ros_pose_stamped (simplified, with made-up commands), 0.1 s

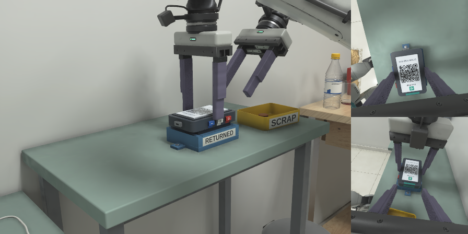R 447 -40 101, 19 68 -71, 96 -27 0, 70. L 476 64 69, 0 0 -100, 96 -28 0, 83. Base. Camera 97 722 257, 55 -80 -26, -83 -56 -3
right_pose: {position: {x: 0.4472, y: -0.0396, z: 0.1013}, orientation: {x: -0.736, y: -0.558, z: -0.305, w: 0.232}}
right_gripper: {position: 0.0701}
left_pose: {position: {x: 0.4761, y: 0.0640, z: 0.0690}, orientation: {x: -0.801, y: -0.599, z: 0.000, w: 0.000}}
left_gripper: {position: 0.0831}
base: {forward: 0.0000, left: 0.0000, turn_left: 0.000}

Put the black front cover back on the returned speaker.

right_pose: {position: {x: 0.4471, y: -0.0395, z: 0.1019}, orientation: {x: -0.736, y: -0.558, z: -0.305, w: 0.231}}
left_pose: {position: {x: 0.4760, y: 0.0640, z: 0.0730}, orientation: {x: -0.801, y: -0.599, z: -0.001, w: 0.001}}
left_gripper: {position: 0.0751}
base: {forward: 0.0000, left: 0.0001, turn_left: 0.000}
